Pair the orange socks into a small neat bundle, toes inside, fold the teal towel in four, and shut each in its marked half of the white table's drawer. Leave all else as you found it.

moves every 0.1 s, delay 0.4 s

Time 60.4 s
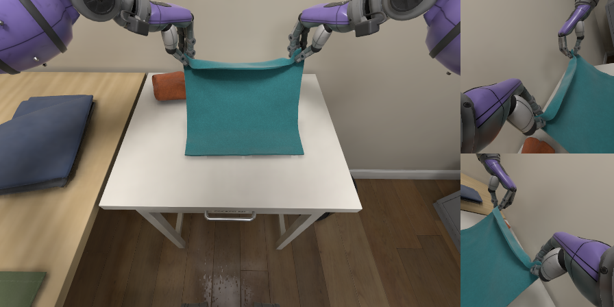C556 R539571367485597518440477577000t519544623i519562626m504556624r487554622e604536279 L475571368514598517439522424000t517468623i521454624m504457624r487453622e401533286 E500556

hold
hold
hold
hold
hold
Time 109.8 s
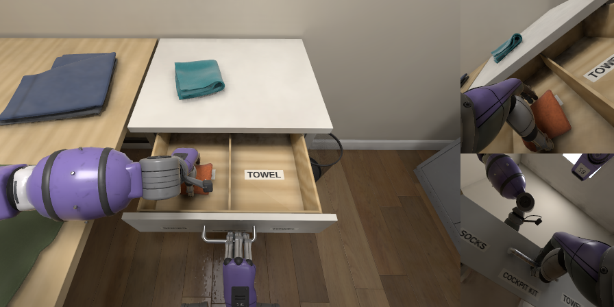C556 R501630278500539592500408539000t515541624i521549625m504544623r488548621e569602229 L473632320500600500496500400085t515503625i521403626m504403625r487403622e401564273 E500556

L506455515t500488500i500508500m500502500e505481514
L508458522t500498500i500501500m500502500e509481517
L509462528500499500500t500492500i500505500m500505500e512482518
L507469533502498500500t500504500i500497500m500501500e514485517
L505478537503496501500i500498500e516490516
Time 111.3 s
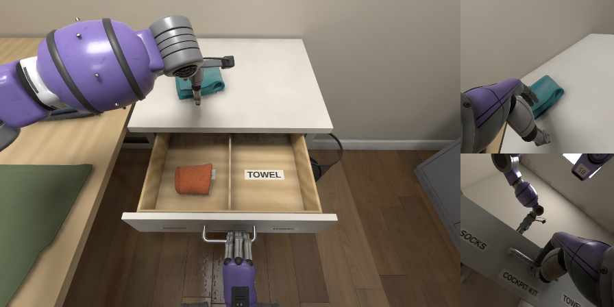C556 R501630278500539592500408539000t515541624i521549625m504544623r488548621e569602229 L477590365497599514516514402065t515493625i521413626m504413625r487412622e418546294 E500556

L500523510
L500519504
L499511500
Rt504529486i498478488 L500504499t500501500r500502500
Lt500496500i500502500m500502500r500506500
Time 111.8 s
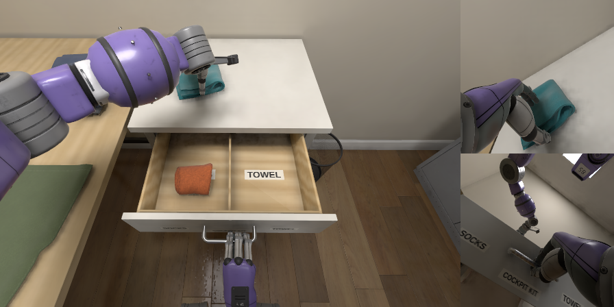C556 R501630278500539592500408539000t515541624i521549625m504544623r487548621e569602229 L476600383495598519524520405065t515493625i521413626m504413625r487412622e430550297 E500556

Lt500492500i500505500m500503500
Lt501489500i500506500m500504500r500504500
L499504501t502477497i500513499m500508499r500503500
Lt503466492i500520497m500513498r500505500
L500502501t502468490i499522496m500515497r500508500
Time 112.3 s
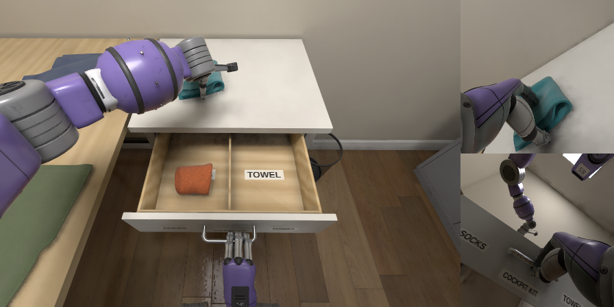C556 R501630278500539592500408539000t515541624i521549625m504544623r487548621e569602229 L476604384495598520523520405065t515493625i521413626m504413625r487414622e431552297 E500556

L500502501t502477492i499519496m500515498r500511500
L500502502t501486495i500516496m500513498r500511500
Lt501486494i500517495m500511498r500509500
L499502501t501484493i500518495m500510498r500507500
L499502502t501483493m500510498r500505500
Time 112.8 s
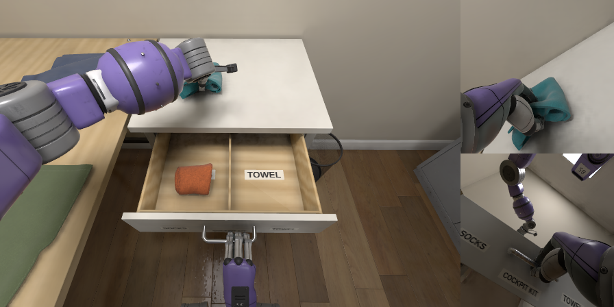C556 R501630278500539592500408539000t515541624i521548625m504544623r487548621e569602229 L476604384495598520523521405016t517460619i521432624m504427624r487423622e431552297 E500556

L499502502t501482492i499519494r500505500
L499503502t501480491m501510497r500505500
L499503502i500520493m501510497
Rt503528487 L499503502i500520493r500503499
L499503502t501479490m500510497r500503499
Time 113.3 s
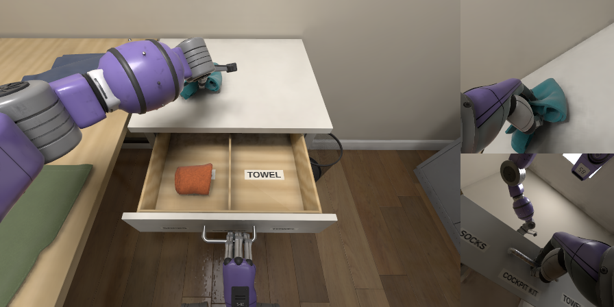C556 R501630278500539592500408539000t515541624i521549625m504544623r487548621e569602229 L476604386495598521523521405009t518459620i521435625m504436624r487436622e432552297 E500556

L499503502t501478490i499520493
L499504502i500521493m500510497r500503500
L499504502t501477489i500521492m501510496
L499504502t501476489i499521492m501511496r500503500
L499504502
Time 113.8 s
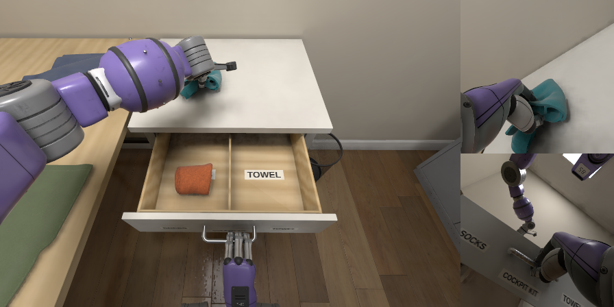C556 R501630278500539592500408539000t515541624i521548625m504544623r487548621e569602229 L476604387495598520523521405007t518460621i520436625m504438625r487440622e433552298 E500556

L499505503i499521492
L498505503i499522492
Lt501475488
L498505502i499522491r501501500
L498505503m501511496r500502500
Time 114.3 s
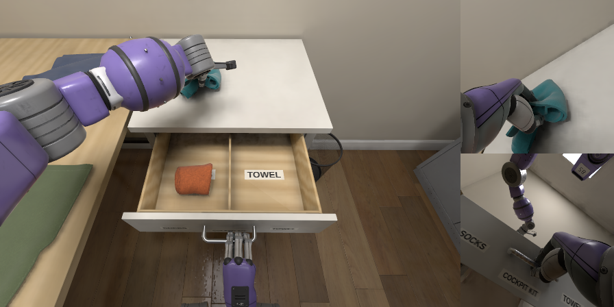C556 R501630279500539592500408539000t515540624i521548625m504544623r487548621e569602229 L475604388495598521523521405007t518460621i520437626m504439625r487443622e434552298 E500556

L498505503
Lt502474488r500501500
Li501523491
L499506501
L499503501m500511495
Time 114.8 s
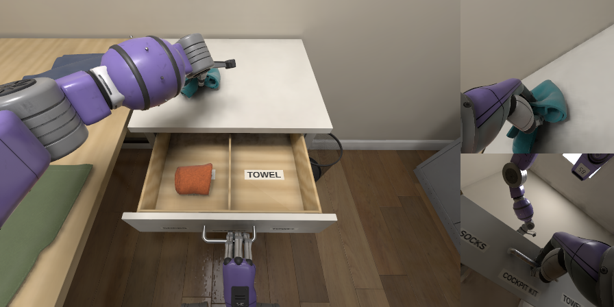C556 R501630279500539592500408539000t515540624i521548625m504544623r487548621e569602229 L475604389495598521523521405006t517460621i519437626m504440625r487445622e435552298 E500556

L499490502499501499500r500501500e497491503
Rr500499500 L499476503498502499500
L501464503498503500500t501473487m500512495
L507459500498504500500
Rr500498499 L515463495498505499500m501512495
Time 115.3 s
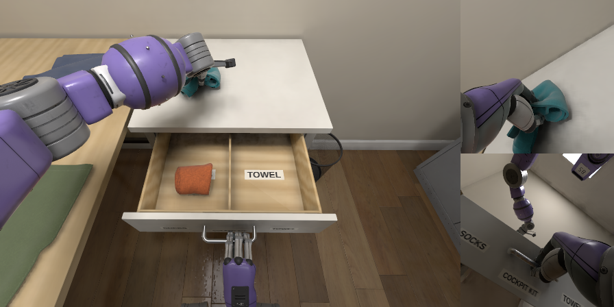C556 R501630279500539592500408539000t515540624i521548625m504544623r487548621e569602229 L475604390494598521523521405006t518460622i522438626m505440625r487445622e435552298 E500556

L523468489498506499500i497523491r500502499
L531473483499508500500e503486504
L539475478499509500500t501473486i499524490e506487504
L541478476498508500500t502472486m501512495e511490504
L541479476498508500500e514491504
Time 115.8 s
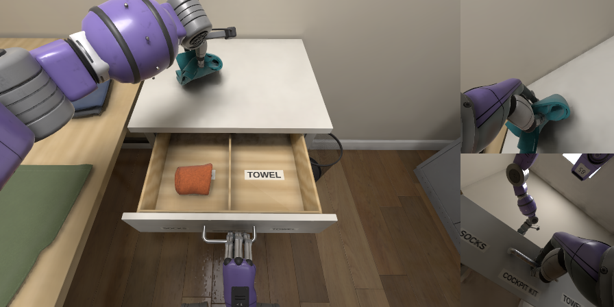C556 R501630278500539592500408539000t515540624i521548625m504544623r487548622e569602229 L478587389497598517518518403006t519460622i522438626m503440626r487446622e433543300 E500556

L541480476499509500500e514490504
L539480478499508500500i498524490r500501500
L525488486499505500500
L509495496
hold
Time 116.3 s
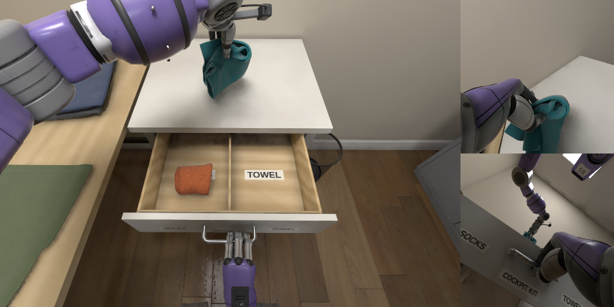C556 R501630278500539592500408539000t515540624i521548625m504544623r487548622e569602229 L498574378499599515503515401006t520460622i522438626m504441626r487447621e437537302 E500556

Rt503528487
hold
hold
hold
L500500499
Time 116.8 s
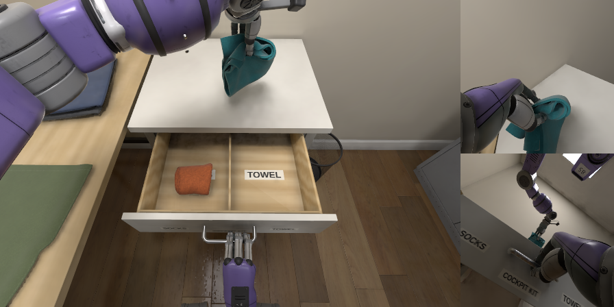C556 R501630278500539592500408539000t515540624i521548625m504544623r487548622e569602229 L509568372500599514495514401005t522460622i526439626m504442626r487448621e442534303 E500556

hold
hold
hold
hold
hold
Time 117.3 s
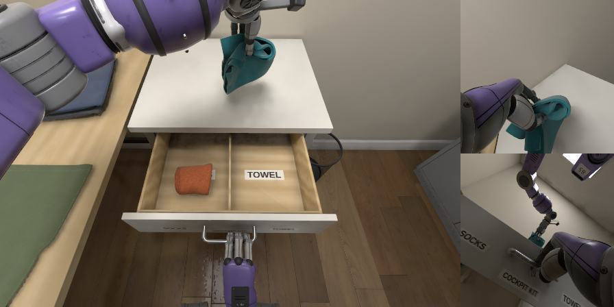C556 R501630278500539592500408539000t515540624i521548625m504544623r487548622e569602229 L509569372501599514495514401005t522461623i526439626m504442626r487448621e442534303 E500556

hold
hold
hold
hold
Rt502528487
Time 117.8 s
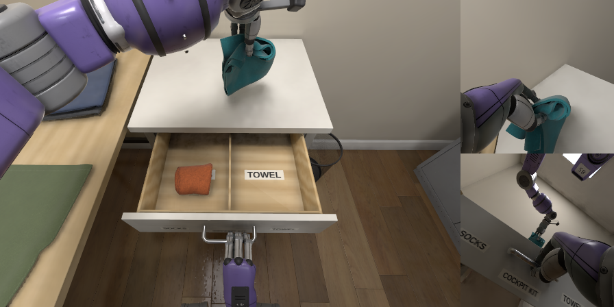C556 R501630278500539592500408539000t515540624i521548625m504544623r487548622e569602229 L509569372501599514495514401005t522461623i526439626m504442626r487448621e442534303 E500556

hold
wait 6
L510501481
L520503462499501500500
L524503454498501500500e505504500
L524503454498500500500e510501501
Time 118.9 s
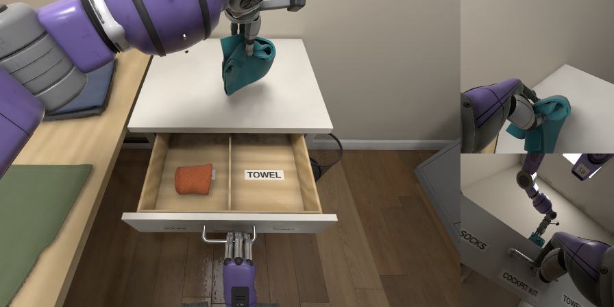C556 R501630278500539592500408539000t515540624i521548625m504544623r487548622e569602229 L509569372501599514495514401005t522461623i526439626m504442626r487448621e442534303 E500556

L524506455498500500500e513503501
L522509457498500501500e514506500
L516519463497500501500e511512499
L510529471497500500500e507516498
L505540478497500500500t498471485
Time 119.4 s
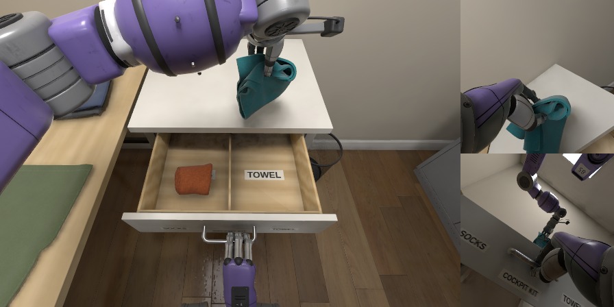C556 R501630278500539592500408539000t515540624i521548625m504544623r487548622e569602229 L519570352501599512495513401005t522461623i526439626m504442626r487448621e444536303 E500556

L502543486498500500500
L500547491
L500547495e499522493
L500544496r500501500
L500542493
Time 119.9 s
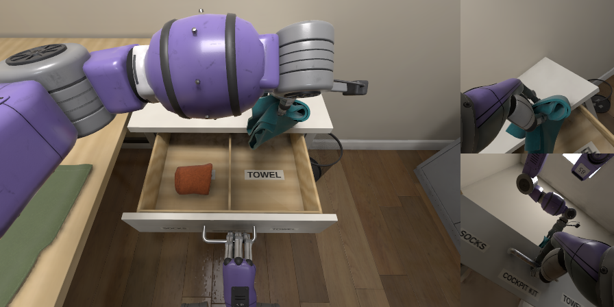C556 R501630278500539592500408539000t515540624i521548625m504544623r487548622e569602229 L525585335500600508495508400005t522461623i526439626m504442626r487448621e448543302 E500556

L500535486t498470485
L500529481
L500527476e501514493
L500524474m500512494
L501522474
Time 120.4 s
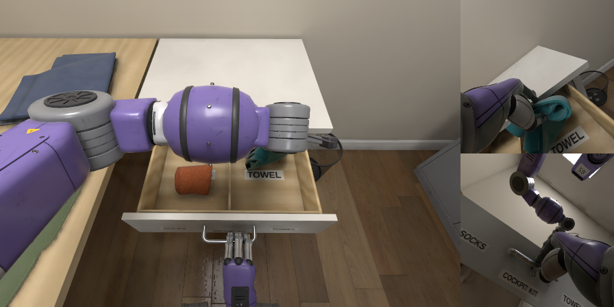C556 R501630278500539592500408539000t515540624i521548625m504544623r487548622e569602229 L525607332500600507495507400005t522461623i526439626m504442626r487448622e448556298 E500556

L501522475
L500521481
L500523486m502511495
L500523491e503509495
L500521494
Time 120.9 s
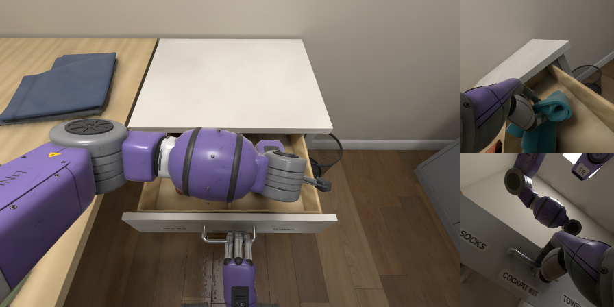C556 R501630278500539592500408539000t515540624i521548625m504544623r487548622e569602229 L525622320501600508495508400005t522461623i526439626m503443626r487448622e448565294 E500556

Rr501498499 L500513498
L500505499
hold
hold
Lt493490496i496507497m500495500r501493500
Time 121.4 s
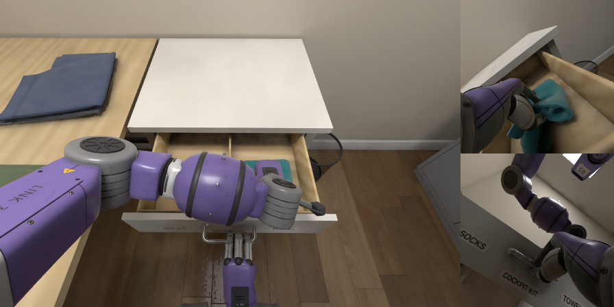C556 R501630278500539592500408539000t515540624i521548625m504544623r487548622e569602229 L525634313500600508495508400005t523461623i526439626m504443626r487449622e450571290 E500556

Lt488522502i498493500
Li497493500r501493500
Li497492500r500493499
Lt497506499i497491500r500492500
Li498490500r500491500
Li499489500r500490501
Li500489500r499490500
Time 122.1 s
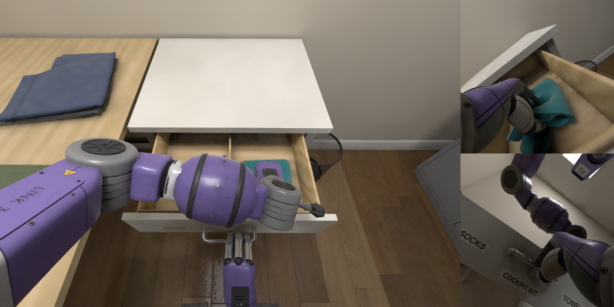C556 R501630278500539592500408539000t515540624i521548625m504544623r487548622e569602229 L526635313501600508495508400024t514476625i523435626m504439625r488442621e450572290 E500556

Li500490500r499491500
hold
hold
hold
L500484503
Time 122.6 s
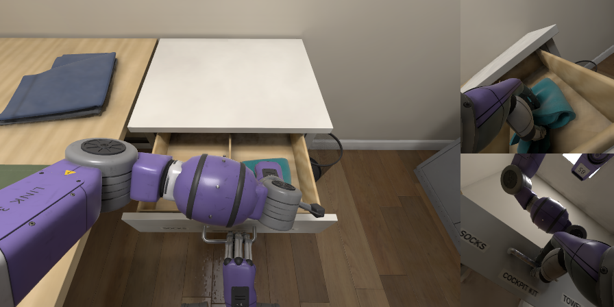C556 R501630278500539592500408539000t515540624i521548625m504544623r487548622e569602229 L525635313501600508495508400036t511482624i521423625m504438625r488427622e450572290 E500556

L499467506
L496459506e493480512
L493456505e491477513
L488453505e487477512
L483453506e482477510
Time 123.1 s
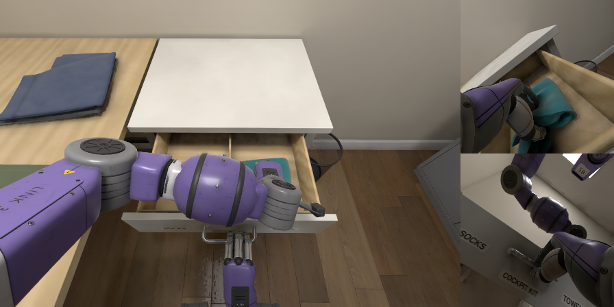C556 R501630278500539592500408539000t515540624i521548625m504544623r487548622e569602229 L525634313500600507495508400040t511482624i521417625m504438625r487422621e450571290 E500556

L476457507e476477507
L470463508
L462471511
L456477513
L451480514e451480489
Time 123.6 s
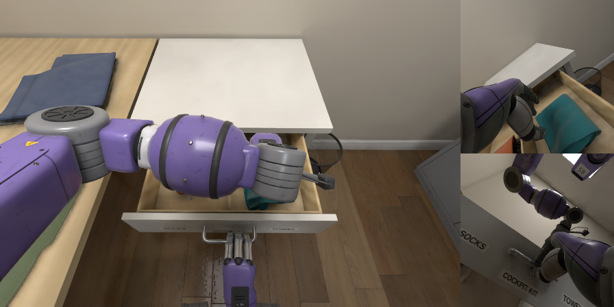C556 R501630278500539592500408539000t515540624i521548625m504544623r487548621e569602229 L521610316501600508495508400040t511482624i521416625m504438626r487422621e443560296 E500556

L451482514
L450481515
L450482514
L450482514e457480473
L454483514
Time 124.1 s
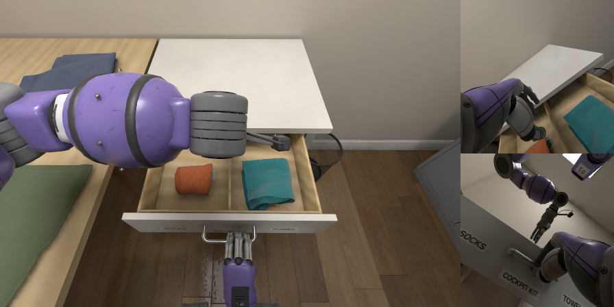C556 R501630278500539592500408539000t515540624i521548625m504544623r487548621e569602229 L498592322501600508495508400040t511482624i521416625m504438626r487422621e421550294 E500556

L473489508
L491496503
L500500500
hold
L501501499500501500500
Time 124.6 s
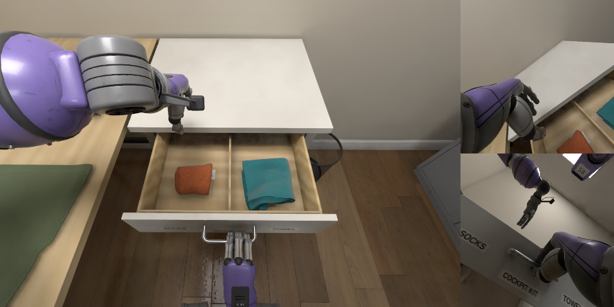C556 R501630278500539592500408539000t515540624i521548625m504544623r487548621e569602229 L472582330501600507495507400040t511482624i521416625m504438626r487422621e397540281 E500556

L507506496500507500500
L512511492500514500500
L515513490500517500500
L515513490500517500500
Rt503528487 L515513491501516500500
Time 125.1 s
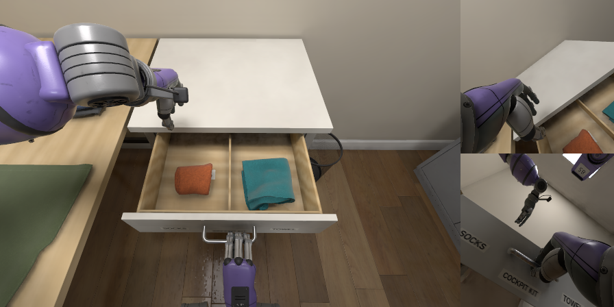C556 R501630278500539592500408539000t515540624i521548625m504544623r487548621e569602229 L469581331501600508495508400040t511482624i521416625m504438626r487422621e395539279 E500556

L515513491501516499500
L515513490500517499500e499501498
L514512491500517500500
L514512491500517500500
L514513490500516499500
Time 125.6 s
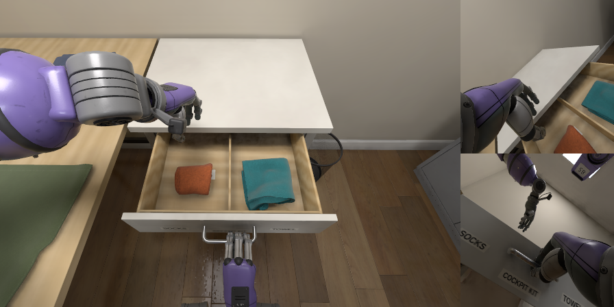C556 R501630278500539592500408539000t515540624i521548625m504544623r487548621e569602229 L476587327502600507469508405040t511482624i521416625m504438626r487422621e394542277 E500556

L514514491500516499500
L513515492501517500500
L512516493500517500500
L511515494500516499500
L511517494500517499500
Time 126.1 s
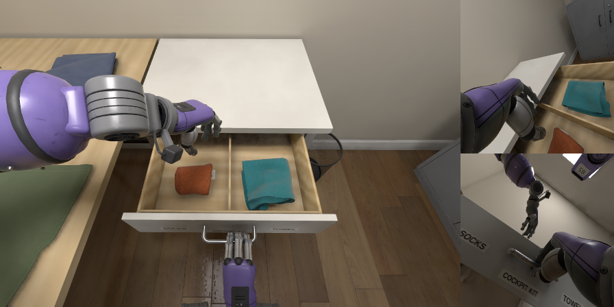C556 R501630278500539592500408539000t515540624i521548625m504544623r487548621e569602229 L485595321505600507438508422040t511482624i521416625m504438626r487422621e395544277 E500556

L510518494500517499500
L509519495500517499500e508497509
L509519496500517499500
L509519496501516500500
L508518496501515500500
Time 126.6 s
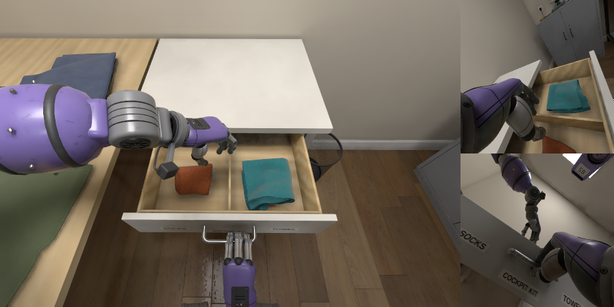C556 R501630278500539592500408539000t515540624i521548625m504544623r487548621e569602229 L491604317508600505417509445040t511482624i521416625m504438626r487422621e397546279 E500556

L505511497500510499500
hold
L500499500500500500500
L500499500
hold
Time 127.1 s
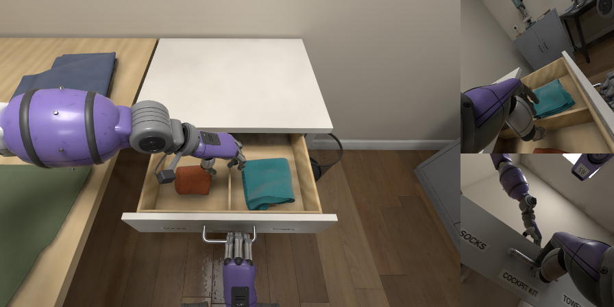C556 R501630278500539592500408539000t515540624i521548625m504544623r487548621e569602229 L496614315510599503404510473040t511482624i521416625m504438626r487422621e402545284 E500556

L502500501
L508501509500497501500
L514502518500494502500
L516503523499493502500
L515503521499494502500
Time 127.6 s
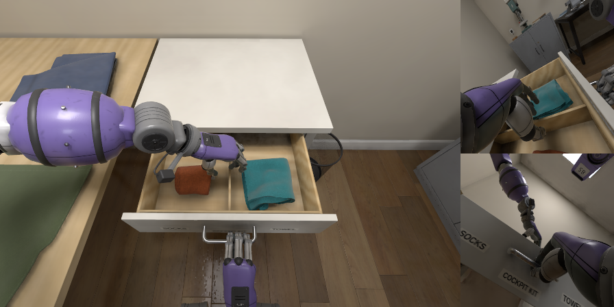C556 R501630278500539592500408539000t515540624i521548625m504544623r487548621e569602229 L497615315510599503404511476040t511482624i521416625m504438626r487422621e403545284 E500556

L510501513500496502500
L503500504
hold
hold
L494480497500493500500
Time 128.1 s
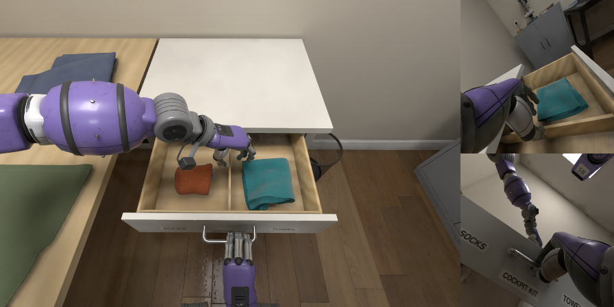C556 R501630278500539592500408539000t515540624i521548625m504544623r487548621e569602229 L503616323507600502406508467040t511482624i521416625m504438626r487422621e411547290 E500556

L488461495500487500500e480485491
L484457495500485500500e479482490
R501500502 L483464496500485500500e482485490
R501500511 L481472498500484500500
R501500523 L479480500500484500500
